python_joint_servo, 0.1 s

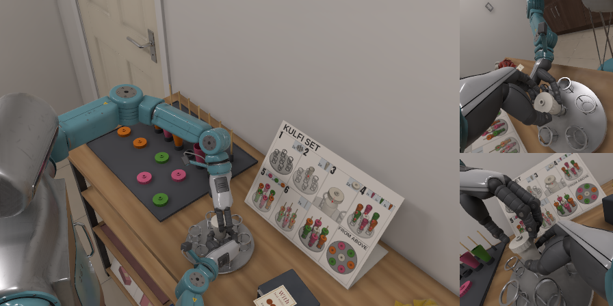R joints 48 21 -80 94 -19 -28 147, 491 110 68, 10 93 -34, 99 -11 0, 16, tips 15 25 124, 16 68 125, 6 45 62. L joints 90 39 -92 88 114 -59 -53, 493 117 125, 1 1 -100, 3 100 1, 55, tips 16 -12 125, 21 -82 125, 4 -82 125. Torso joints 338. Base. Camera 275 -646 1083, 23 71 -67, 95 -30 1
right.servo_j([0.844, 0.358, -1.388, 1.638, -0.332, -0.487, 2.571])
right.gripper.move(0.016)
right.move_thumb(0.015, 0.025, 0.124)
right.move_index(0.016, 0.068, 0.125)
right.move_middle(0.006, 0.045, 0.062)
left.servo_j([1.576, 0.682, -1.610, 1.530, 1.990, -1.028, -0.917])
left.gripper.move(0.055)
left.move_thumb(0.016, -0.012, 0.125)
left.move_index(0.021, -0.082, 0.125)
left.move_middle(0.004, -0.082, 0.125)
torso.move(0.338)
base.move(0.000, 0.000, 0.000)

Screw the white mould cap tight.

right.servo_j([0.844, 0.356, -1.387, 1.635, -0.333, -0.486, 2.571])
right.gripper.move(0.001)
right.move_thumb(0.016, 0.048, 0.117)
right.move_index(0.019, 0.046, 0.118)
right.move_middle(0.006, 0.044, 0.063)
left.servo_j([1.637, 0.769, -1.706, 1.735, 1.725, -0.798, -0.347])
